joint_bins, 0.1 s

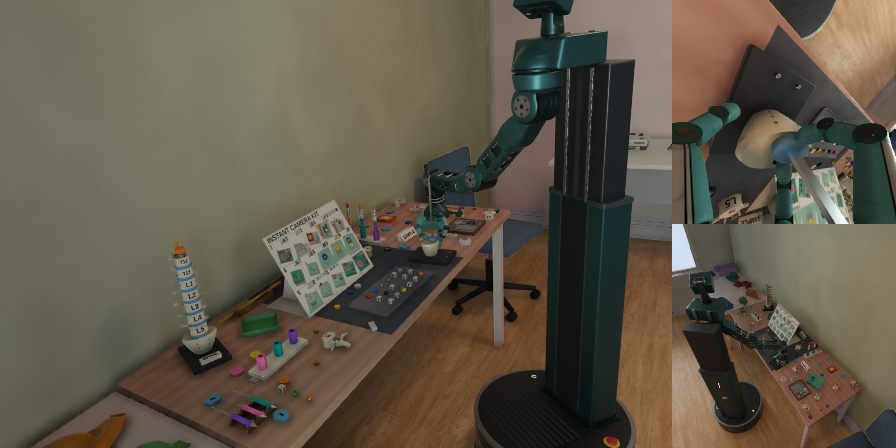R joints 80 36 50 -9 -83 -122, 198 -438 73, 35 37 -86, 65 57 51, 63, tips 0 -65 152, 22 13 135, -25 14 136. Torso joints 720. Base. Camera 1045 1223 841, -25 -91 -33, -94 31 -12

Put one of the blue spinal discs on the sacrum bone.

128 128 129 128 127 128 111 128 128 128 129 128 128 127 128 128 128 128 128 128
